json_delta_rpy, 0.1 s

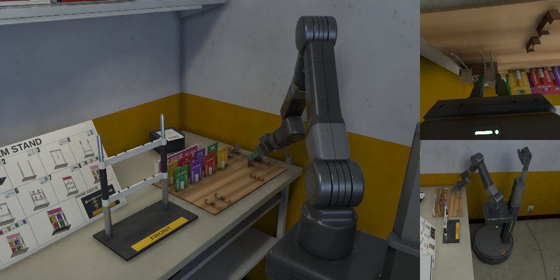R 495 -337 56, 73 -4 -68, 6 100 0, 25. Base. Camera -225 885 708, 56 -73 -38, -79 -61 1

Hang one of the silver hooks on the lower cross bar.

{"arm": {"position": {"x": 0.1, "y": 1.4, "z": 10.0}, "grip": 0.00}}
